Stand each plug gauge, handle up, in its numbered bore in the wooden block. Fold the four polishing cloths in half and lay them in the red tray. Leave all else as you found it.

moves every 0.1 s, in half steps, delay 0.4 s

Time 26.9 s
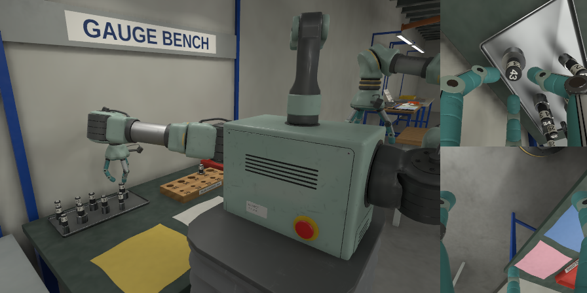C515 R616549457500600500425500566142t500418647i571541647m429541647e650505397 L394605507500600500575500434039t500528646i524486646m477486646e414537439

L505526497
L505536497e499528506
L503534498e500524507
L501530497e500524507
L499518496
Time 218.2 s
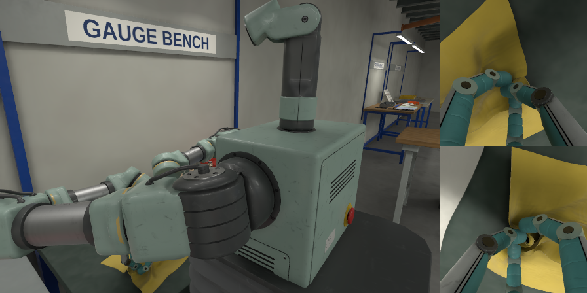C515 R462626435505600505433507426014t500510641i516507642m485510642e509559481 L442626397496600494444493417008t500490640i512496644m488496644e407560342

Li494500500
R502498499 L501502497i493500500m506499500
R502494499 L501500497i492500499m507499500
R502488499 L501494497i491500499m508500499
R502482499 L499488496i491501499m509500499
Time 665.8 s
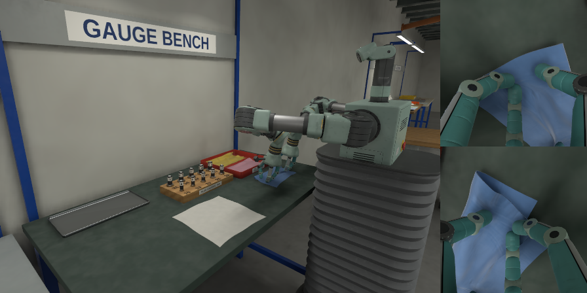C515 R590625587486598513573519434020t500462647i507503645m492503646e645542626 L559625550486598513427481566020t500538647i508497646m492497646e526541493

R530498473498500497500 L532498472496500498500
R530498473498500497500 L532498472498500497500
R532498472497500495500 L532498472498500497500
R532498472 L530498473498500497500
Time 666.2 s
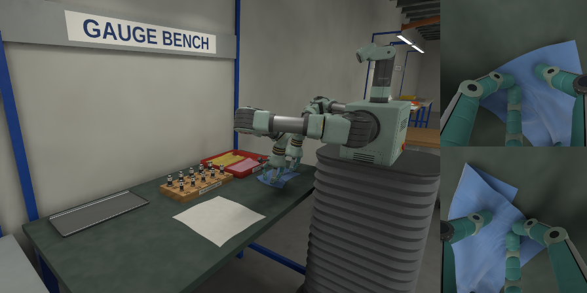C515 R595625582488599511573517434020t500462647i507503646m492504646e645542626 L564626546488599512427483566020t500538647i508497646m492497646e526542492

R532500472495500496500 L530498473495500496500
R530500473 L530500473
R530500473496500498500 L532500472495500496500
R530500473498500497500 L532500472
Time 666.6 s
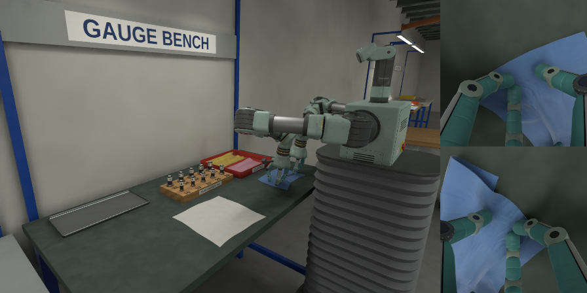C515 R599625579489599510574515434021t500462647i507503646m492504646e644542625 L568625542489599510427485566020t500538647i508497646m492497646e526542493

R531498470497500495500m500502501 L532500472498500497500e501504504
R531498470m499504502 L532500472498500497500
R531498470497500495500m499505502 L531498470497500495500
R530500473m500502501 L530500473
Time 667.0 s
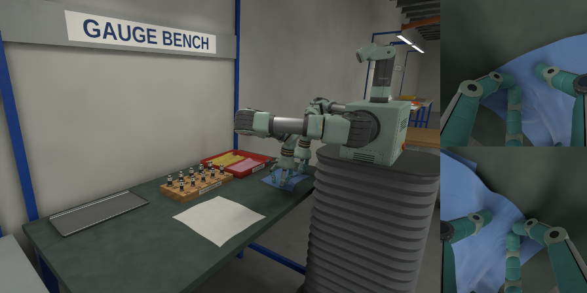C515 R604625575491599508574512433020t500462647i507503646m492504646e644543625 L573626538491599508426488567020t500538647i508497646m492497646e526543493

R528500477496500498500m500501500 L527500475496500498500
R525500479496500498500m499501500 L523500480
hold
L509498492499500498500
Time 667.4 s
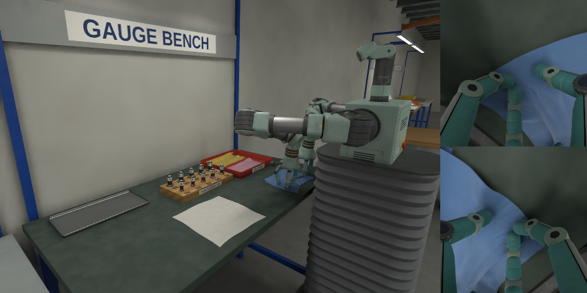C515 R609625570493600507574509433021t500462647i508504646m492504647e643544625 L578626533493600507426491567020t500538647i508497646m492497646e526544494

hold
hold
hold
R503492498 L502490499
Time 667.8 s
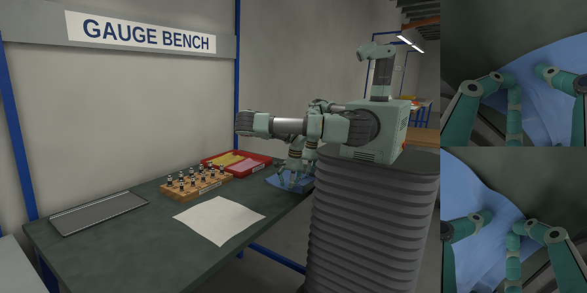C515 R613626567494600505574507433021t500462647i508503646m492504646e643546625 L581626531494600505426492567020t500538647i508497646m492497646e527545496

R502482499 L502482499
R498470501 L497468502
R494460506499500498500 L493462507499500498500
R489458512497500495500 L487458513497500495500
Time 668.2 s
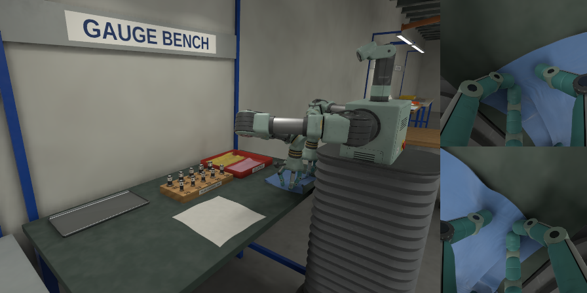C515 R613626567495600505574507433021t500462647i508503646m492504646e643546625 L581626530495600505426493567020t500538647i508497646m492497646e527545495

R483458518494500494500 L480460520493500493500
R479462523493500493500 L477462523492500491500
R479464523493500493500 L473464525493500493500
R483470521493500493500 L477470520494500494500
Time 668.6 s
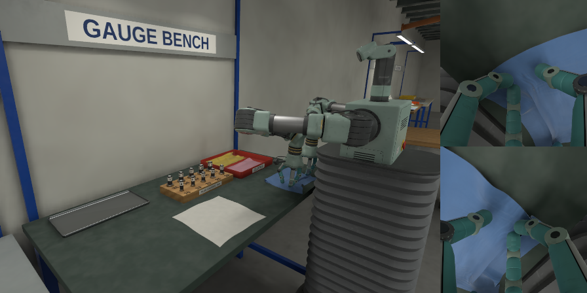C515 R612621567495600504574506433022t500462647i508505646m491505646e643543625 L581621531495600505426493567022t500538647i508496646m492496646e526542494

R487476516 L484476515497500495500
R492484510498500497500 L491484508
R498490504499500498500
hold
